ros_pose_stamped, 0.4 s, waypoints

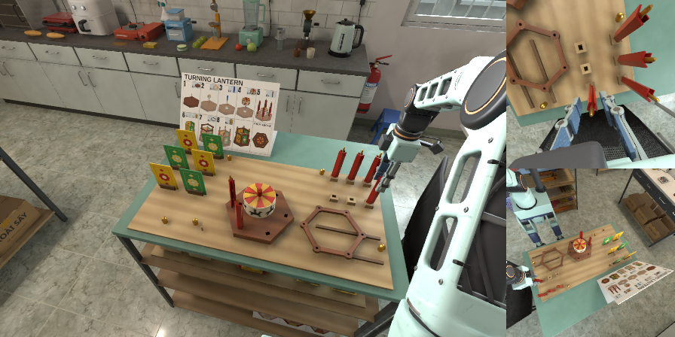R 605 -107 140, -1 0 -100, 100 3 -1, 40. Base. Camera -1 155 720, 68 17 -71, 25 -97 0
pose: {position: {x: 0.6048, y: -0.1067, z: 0.1405}, orientation: {x: -0.697, y: -0.717, z: 0.002, w: 0.003}}
gripper: {position: 0.0405}
base: {forward: 0.0000, left: 0.0000, turn_left: 0.000}

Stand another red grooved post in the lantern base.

pose: {position: {x: 0.6048, y: -0.1067, z: 0.1285}, orientation: {x: -0.697, y: -0.717, z: 0.002, w: 0.002}}
base: {forward: 0.0000, left: 0.0001, turn_left: 0.000}
